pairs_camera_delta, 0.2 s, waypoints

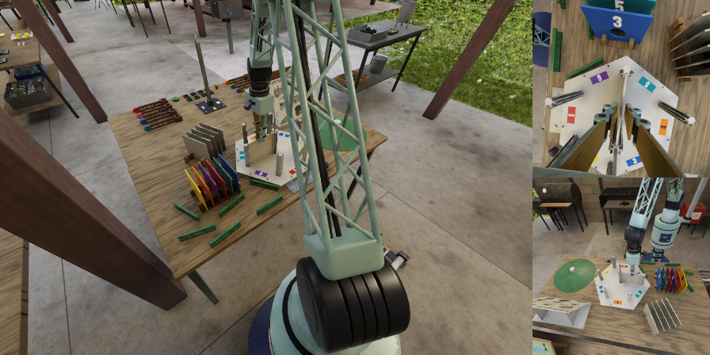R -32 -213 1076, 0 66 75, -60 -60 53, 18. Base. Camera 848, 0 -67 -74

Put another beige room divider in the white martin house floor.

position x=-13 y=-16 z=-27 rotation rx=+0.0 ry=+1.5 rz=+1.7
